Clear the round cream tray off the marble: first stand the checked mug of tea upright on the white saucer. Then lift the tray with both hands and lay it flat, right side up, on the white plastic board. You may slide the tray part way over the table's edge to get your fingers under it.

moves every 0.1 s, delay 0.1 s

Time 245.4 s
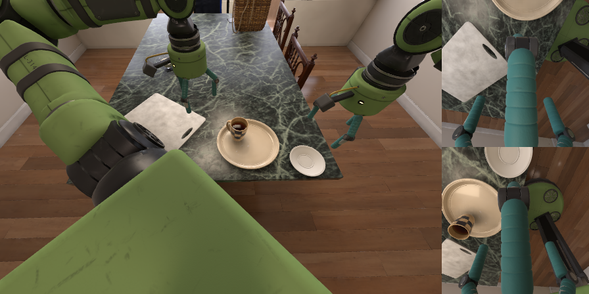C559 R573580308500600500572500431102e599532244 L481579336500600500572500431102e413528321

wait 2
L500500501500499499500
L500501502499497499500
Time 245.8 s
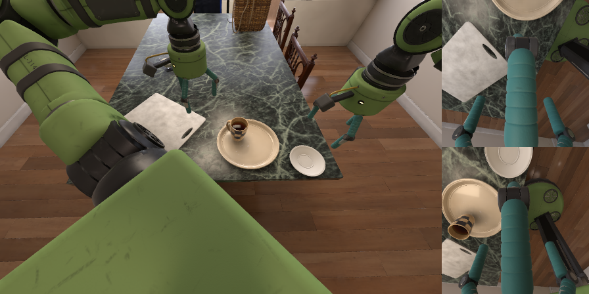C559 R573580308500600500572500431102e599532244 L481579336500600500572500431102e413528321

L500502503499494498500
L501503504498491497500
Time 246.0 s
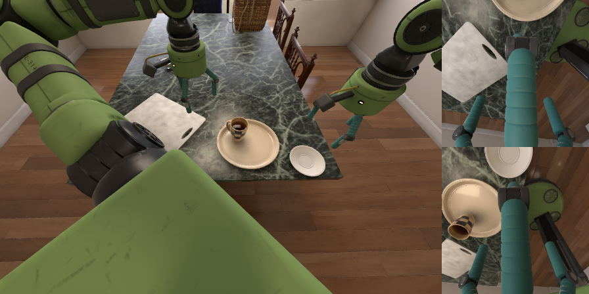C559 R573580308500600500572500431102e599532244 L481579337501600500574499432102e413529321

L502504504498489496500e496515502
L503504505497487495500e496519503
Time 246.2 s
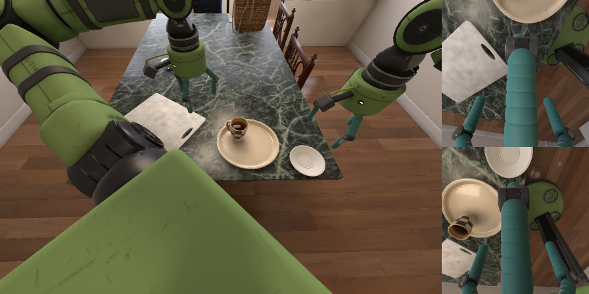C559 R573580308500600500572500431102e598532244 L481579337503600499577497437102e412530321

L504505506497486494500e496521503
L506506507496484494500e497522504
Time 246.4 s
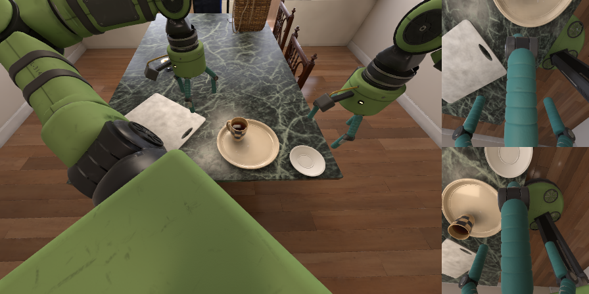C559 R573580309500600500572500431102e599532244 L482580338506600497582494443102e412533322

L509507507495483493500e501523506
L512508507494482494500e502524508
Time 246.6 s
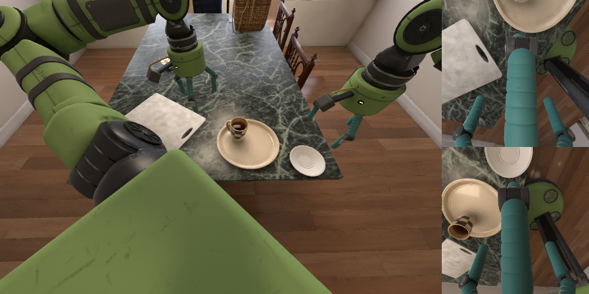C559 R573580308500600500572500431102e599532244 L483581339510599496587489451102e411536322

L515508506494482494500e505524510
L518508506493482495500e509524513
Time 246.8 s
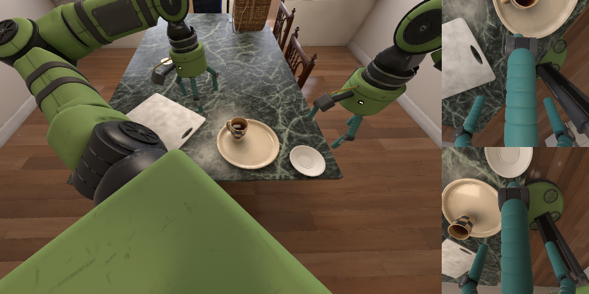C559 R573580308500600500572500431102e599532244 L485582340515599493591484461102e411540323

L522508506493483495500e512524514
L525507506493484496500e516522516
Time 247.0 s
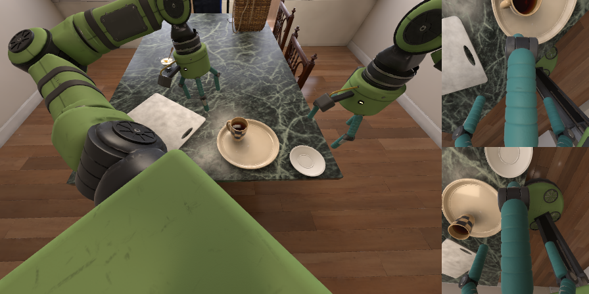C559 R573580308500600500572500431102e599532244 L488584341519598491594480472102e413545325

Re499499500 L527506505494484497500e519518517
L528504505495485499500e521513518
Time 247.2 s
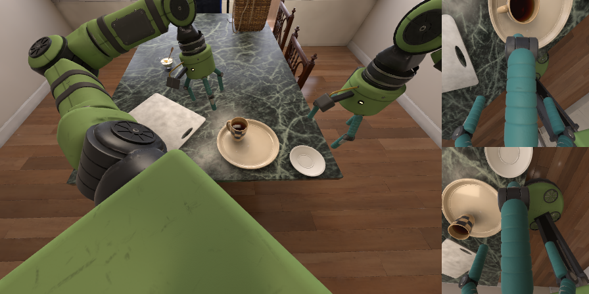C559 R573580308500600500572500431102e599532244 L493585342522597489595476482102e415549328

Re499498500 L530501504496485500500e525508519
Re499498500 L532499504497485502500e528503519
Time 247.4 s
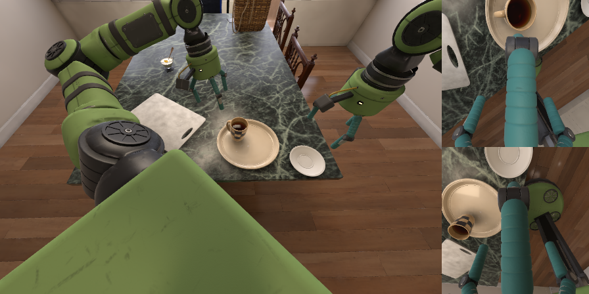C559 R573581308500600500572500431102e599532244 L497586343523596488597475491102e419552331

Re499500501 L530498504498486503500e528498518
L528496504500487503500e527494517
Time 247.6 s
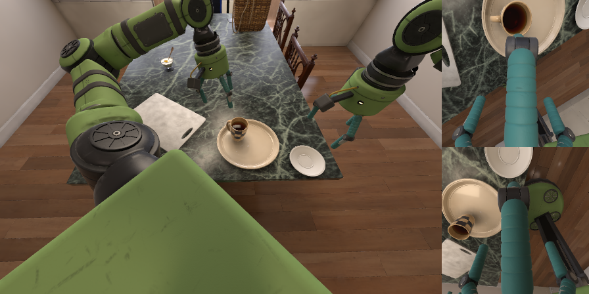C559 R573580309500600500572500431102e598531244 L503586344523596488597477500102e423552334

Re500499500 L526494505501487504500e527489514
L524493505502488504500e527485512
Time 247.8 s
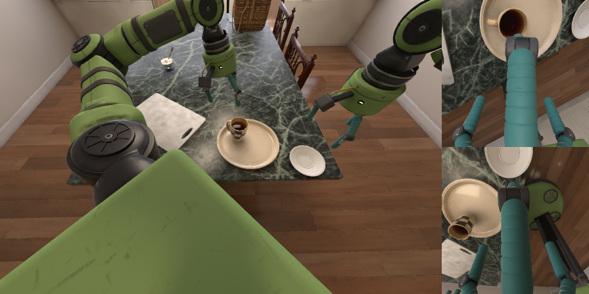C559 R573580309500600500572500431102e598531244 L507585345522597490597479508102e428552337

Re501504500 L522492506504488505500e525483511
L519491507505488505500e524482509
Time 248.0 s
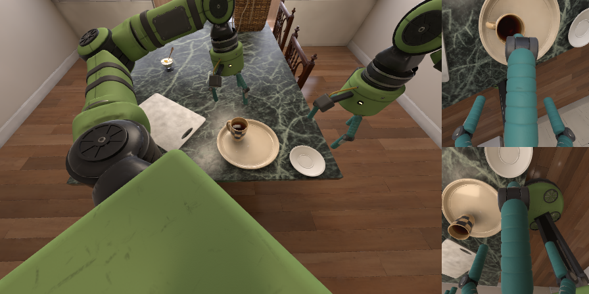C559 R573580309500600500572500431102e598531244 L512584346520598492597481515102e433550340

L515490508506488505500e519480506
L512490508506489504500e517480504
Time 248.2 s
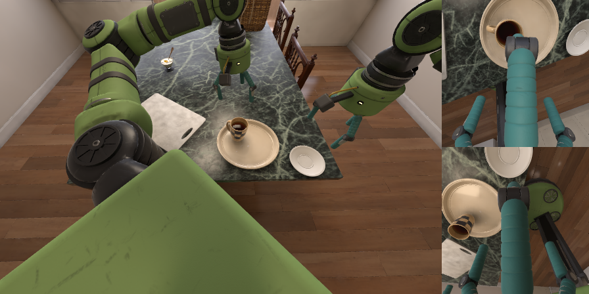C559 R573581308500600500572500431102e598532244 L515583347517598496596484521102e437547341

L510490508506490504500e513480502
L508491507505491503500e514484502
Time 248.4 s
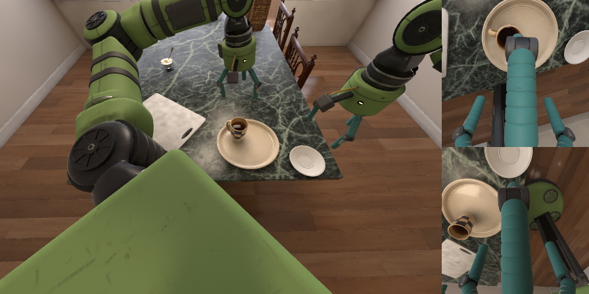C559 R573580308500600500572500431102e599532244 L517581348515599501595486527102e440543342

L506492507505492503500e510486501
L504493506504494502500e507488500
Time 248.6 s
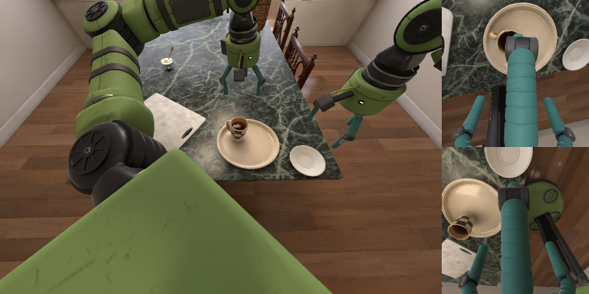C559 R573580308500600500572500431102e599532244 L518579349512599505594487532102e443540343

L503495504503496501500
L501496503502497501500
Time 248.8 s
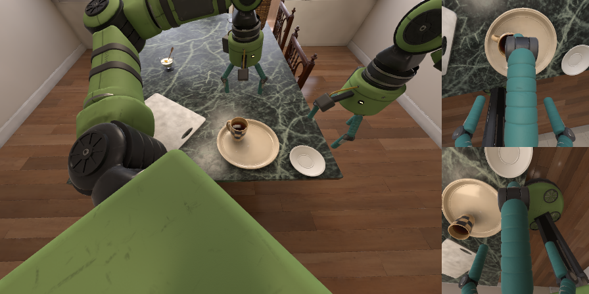C559 R573580308500600500572500431102e598532244 L519578350511599508593487535102e444538343

hold
hold
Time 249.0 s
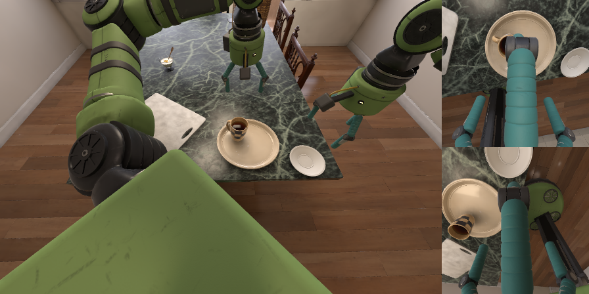C559 R573580308500600500572500431102e599532244 L519577351510599509592487536102e445537343

hold
L500501500
R500504500e500503500 L500504500e499504500
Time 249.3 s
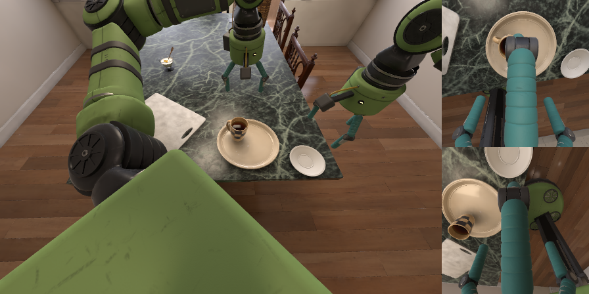C559 R573580308500600500572500431102e598532244 L519577351510599509592487537102e445536343

R500510500e500510500 L500511500e499510500
R500519500e500518500 L500519500e499518500
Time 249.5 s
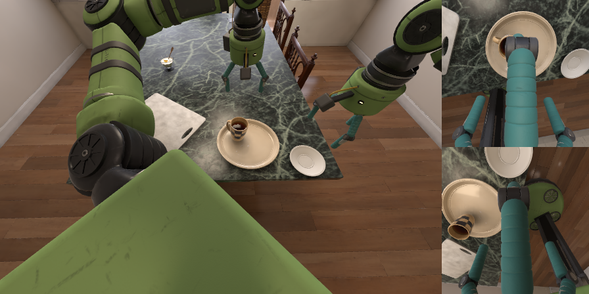C559 R573580309500600500572500431102e599532244 L519577351510599509592487536102e445536343

R500526500e501524500 L500526500e499524500
R500530500e501526500 L501529500e499526500
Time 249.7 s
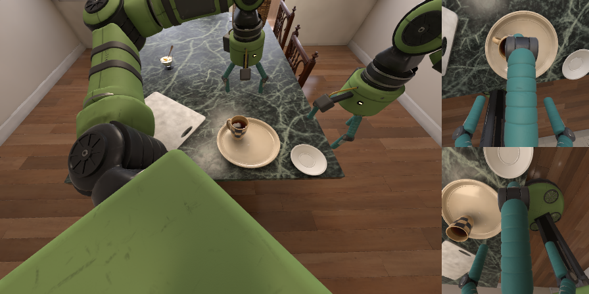C559 R573581309500600500572500431102e599531244 L519578351510599509592487536102e445536343

R500528500e501526500 L501528500e499526500
R500526500e500525500 L500526500e499525500
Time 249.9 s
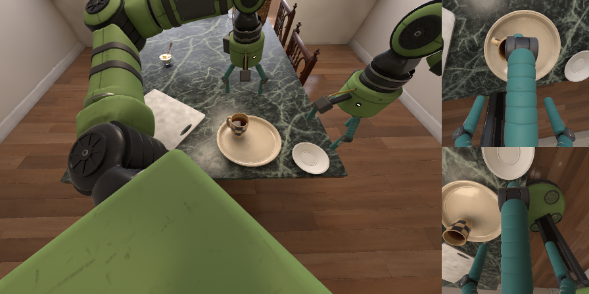C559 R573582308500600500572500431102e599532244 L519579351510599509592487536102e445536343

R500525500e500525500 L500525500e499525500
R500524500e500525500 L500524500e499524500
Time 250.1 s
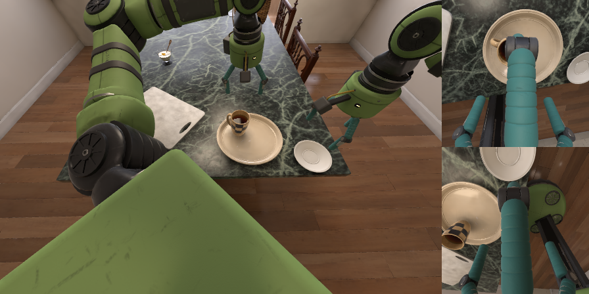C559 R573582308500600500572500431102e599532244 L519579351510599509592487536102e445536343

R500524500e500524500 L500524500e499524500
R500523500e500523500 L500523500e500524500
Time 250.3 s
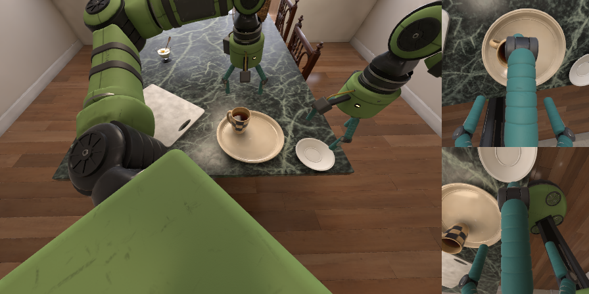C559 R573582308500600500572500431102e599532244 L519579351510599509592487536102e445536343

R500523500e500523500 L500523500e499524500
R500523500e500523500 L500523500e499523500
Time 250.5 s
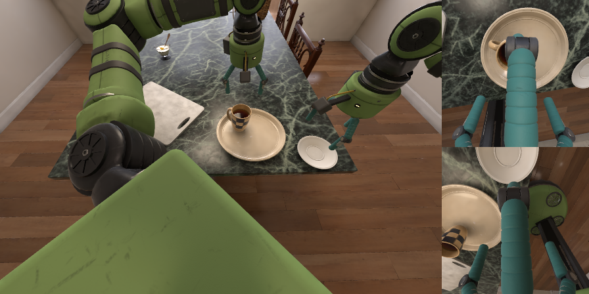C559 R573582308500600500572500431102e599532244 L519579351510599509592487536102e445536343

R500522500e500523500 L500523500e499523500
R500522500e500523500 L500523500e499523500
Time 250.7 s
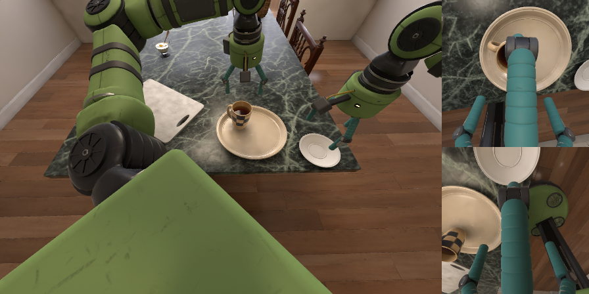C559 R573582309500600500572500431102e599532244 L519579351510599509592487536102e445536343

R500522500e500523500 L500522500e499523500
R500522500e500522500 L500521500e500522500
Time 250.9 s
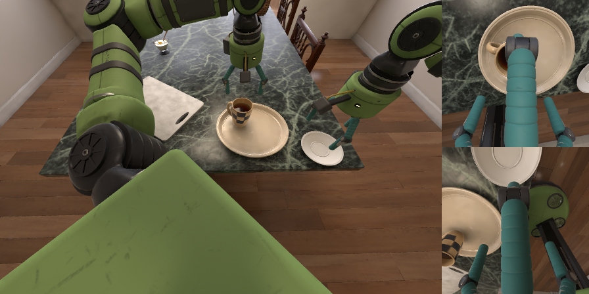C559 R573582308500600500572500431102e599532244 L519579351510599509592487536102e445536343

R500518500e499520500 L500518500e500520499
R500511500e499514500 Le500515499
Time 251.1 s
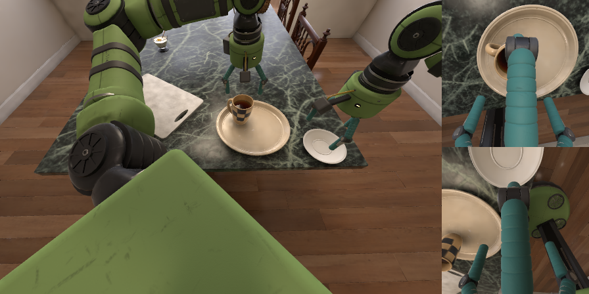C559 R573582308500600500572500431102e599532244 L519579351510599509592487536102e445536343

hold
hold
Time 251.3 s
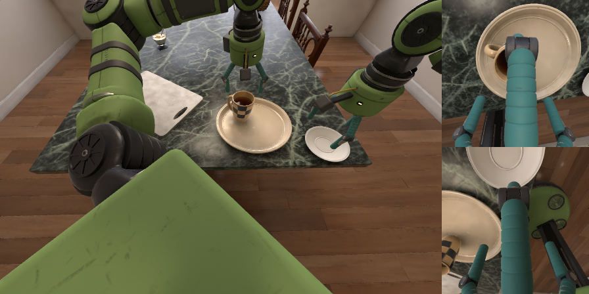C559 R573580308500600500572500431102e599532244 L519577351510599509592487536102e445536343

hold
L500501500
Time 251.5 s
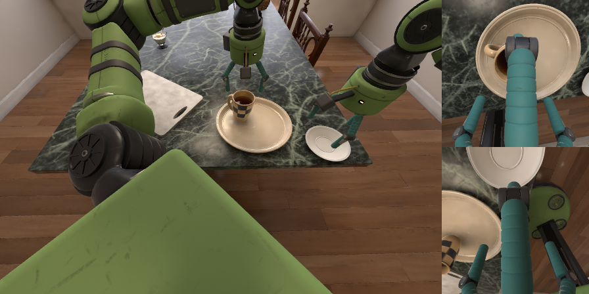C559 R573580308500600500572500431102e599532244 L519577351510599509592487536102e445536343

hold
hold
R503500495502501501500 L500504500
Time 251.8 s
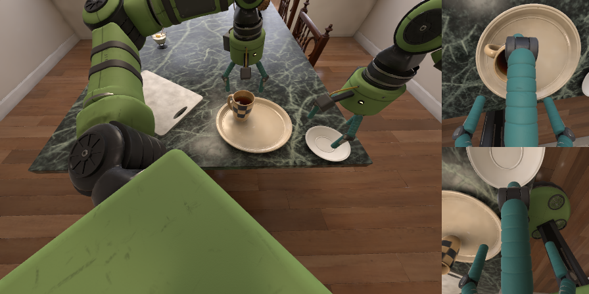C559 R573580308500600500572500431102e598532244 L519577351510599509592487536102e445536343

R508500488506502504500 L500508500
R517498475511504508500 L501516500
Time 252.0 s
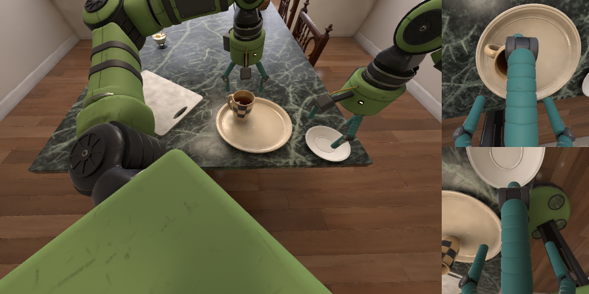C559 R573580308500600500572500431102e599532243 L519577351510599509592487536102e445536343

R525497463517505511487 L502522500
R533495451521507515500 L503529500
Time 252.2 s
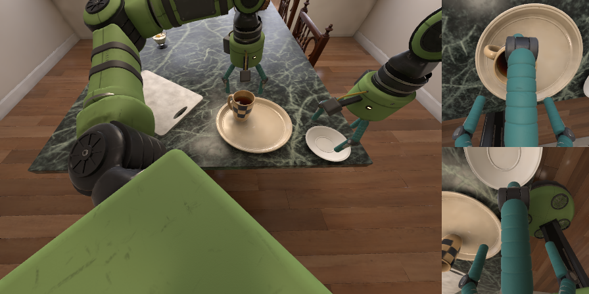C559 R575580305496600506571507430102e604533237 L519580351510599509592487536102e445537343

R538494443525508518470 L502533501
R540493439526509521500 L502534501
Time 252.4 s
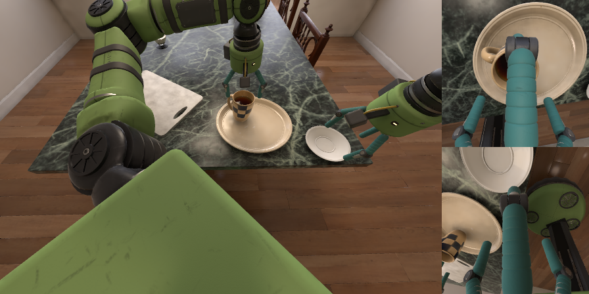C559 R580579298489598518567521429089e612537223 L520584351510599509592487536102e445539343

R541493438526509522473 L502531501
R540492439525508522500 L501525501
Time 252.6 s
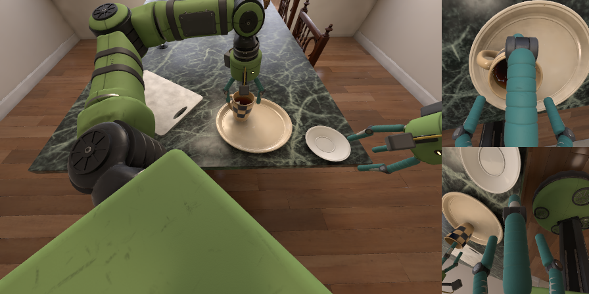C559 R587578287479592534560539430069e617543203 L520590351510599509592488536102e445541343

R538492442523507520500 L501518501500500499483
R532493452519506517500
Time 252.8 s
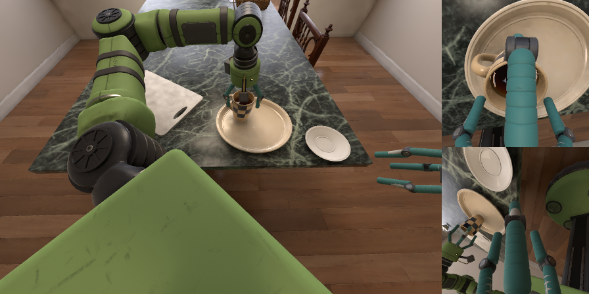C559 R594577277469582548550557435052e616549182 L520595352510599509592488536102e445543344

R525495464514504513500 L500504500500500500469
R516497479508503509500
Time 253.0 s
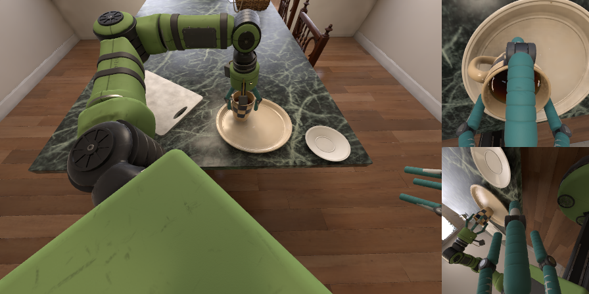C559 R600575268463571560541570441052e611551167 L520597352510599509592487536086e444544344

R509499489 L500501501
hold
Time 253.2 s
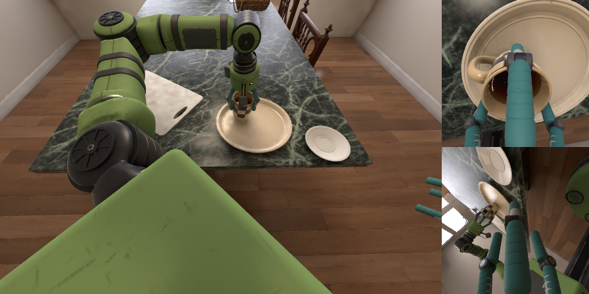C559 R603575263460565565535576446052e608552160 L520597352510599509592487536079e445544344

R501500499500500500500
hold
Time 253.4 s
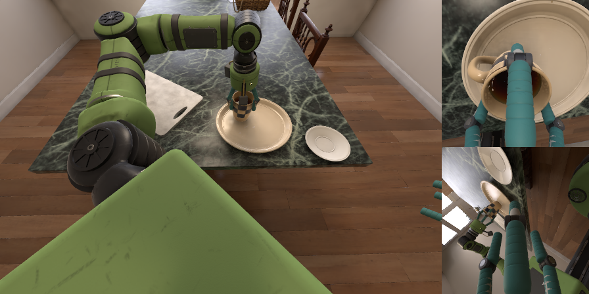C559 R604575262459563566533577446052e607552159 L520597352510599509592488537079e445544344

hold
L500498501
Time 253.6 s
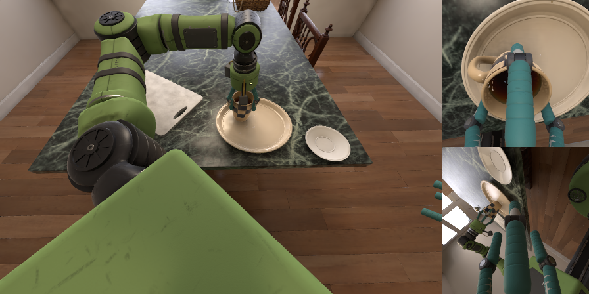C559 R604575262459563566533577446052e607552159 L520597352510599508592488537079e445544344

L500493501
L500483500
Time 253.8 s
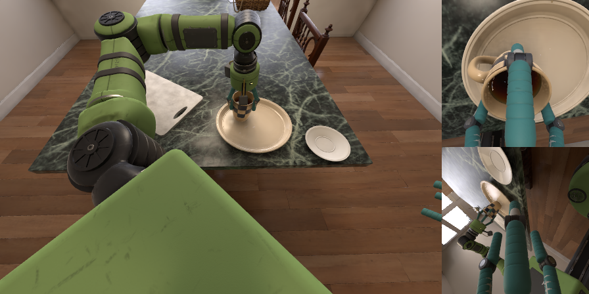C559 R604575262459564566534577446052e607552159 L520597352510599508592488537079e445544344

L503474499501501499500
L508471496501501499490
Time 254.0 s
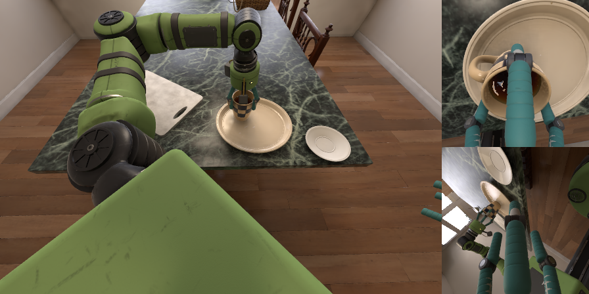C559 R604575262459564565534577446052e607551158 L520596352510599509592488537078e445543343

L515474493500502500500e516486502
L524480489500502500500e524486503
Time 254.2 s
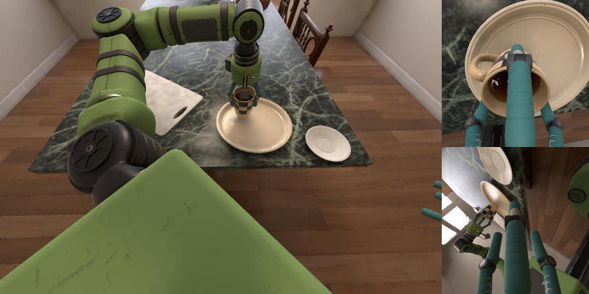C559 R604575262459564565534577446052e607551159 L521591351510599509592487536077e446542344

L533487485500503500500e532487504
L543493480500504500500e541490504
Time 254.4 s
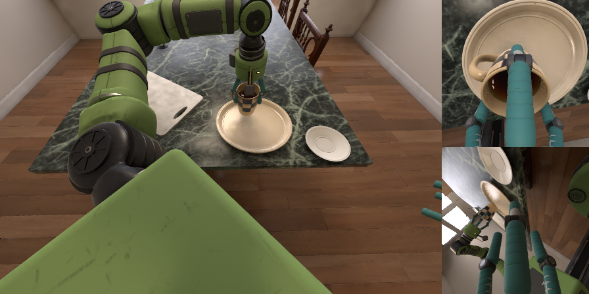C559 R604575262459564566534577446052e607551159 L525587350510599509593487535077e449539344

L550496477500505500500e549491503
L555498475500506500500e555492500
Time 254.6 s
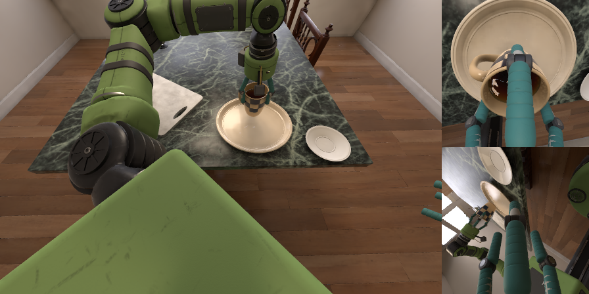C559 R604575262459564565534577446052e607551159 L531586347510599508594487533077e456537345

L558499474501506499500e556494497
L558499473501506499500e558495493
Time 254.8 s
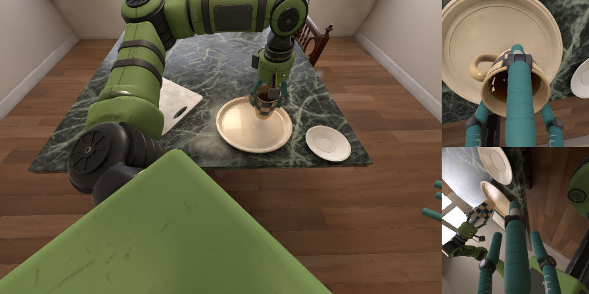C559 R604575262459564565534577446052e607551159 L540586343510599508595488530077e465536345

L558498473500506499500e558495489
L558498473500505499500e557495485
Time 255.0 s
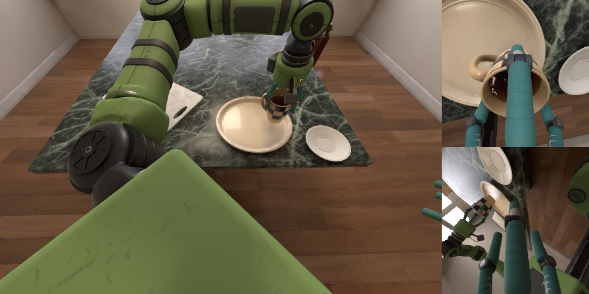C559 R604575262459564565534577446052e607551159 L550586338511599508596488526077e475535344

L559498473500505499500e557498481
L559499473500506499500e556499477
